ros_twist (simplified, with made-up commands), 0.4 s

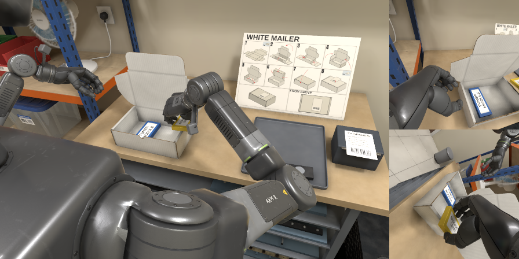R 502 -21 977, 49 3 -87, -8 100 0, 46, tips 16 16 124, 22 79 125, 4 76 125, -12 72 122, -27 88 110. L 510 303 1042, 4 -67 -74, -100 -6 0, 31, tips 15 -24 124, 21 -70 126, 4 -70 125, -13 -70 121, -28 -73 109. Base. Camera -103 -316 1470, 72 31 -62, 34 -94 -7

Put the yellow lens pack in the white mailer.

right_twist: {linear: {x: 0.026, y: 0.187, z: -0.063}, angular: {x: -0.01, y: 0.01, z: -0.17}}
right_gripper: {position: 0.032}
right_thumb: {thumb_x: 0.000, thumb_y: 0.000, thumb_z: 0.000}
right_index: {index_x: 0.000, index_y: 0.000, index_z: 0.000}
right_middle: {middle_x: 0.000, middle_y: 0.000, middle_z: 0.000}
right_ring: {ring_x: 0.000, ring_y: 0.000, ring_z: 0.000}
right_little: {little_x: 0.000, little_y: 0.000, little_z: 0.000}
left_twist: {linear: {x: 0.000, y: 0.002, z: 0.000}, angular: {x: 0.00, y: 0.00, z: 0.00}}
left_gripper: {position: 0.031}
left_thumb: {thumb_x: 0.000, thumb_y: 0.000, thumb_z: 0.000}
left_index: {index_x: 0.000, index_y: 0.000, index_z: 0.000}
left_middle: {middle_x: 0.000, middle_y: 0.000, middle_z: 0.000}
left_ring: {ring_x: 0.000, ring_y: 0.000, ring_z: 0.000}
left_little: {little_x: 0.000, little_y: 0.000, little_z: 0.000}
cmd_vel: {linear: {x: 0.000, y: 0.000}, angular: {z: 0.000}}
